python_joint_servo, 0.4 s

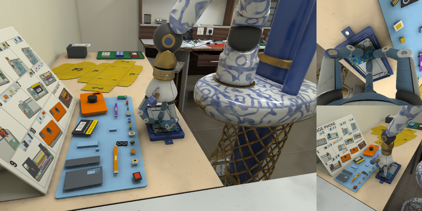R joints -52 33 -41 128 42 30 47, 415 96 26, 5 -1 -100, 36 -93 3, 29, tips 0 -24 133, 17 9 131, -20 12 133. Torso joints 505. Base. Camera 616 563 360, -35 -81 -47, -93 37 5
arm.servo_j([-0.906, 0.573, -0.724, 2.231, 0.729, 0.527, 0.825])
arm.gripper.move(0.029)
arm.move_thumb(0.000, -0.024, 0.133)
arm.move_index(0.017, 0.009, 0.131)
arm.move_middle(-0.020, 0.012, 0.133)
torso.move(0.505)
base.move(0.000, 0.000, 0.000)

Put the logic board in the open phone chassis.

arm.servo_j([-0.896, 0.580, -0.712, 2.232, 0.740, 0.519, 0.816])
arm.move_thumb(0.000, -0.025, 0.133)
arm.move_middle(-0.021, 0.012, 0.133)
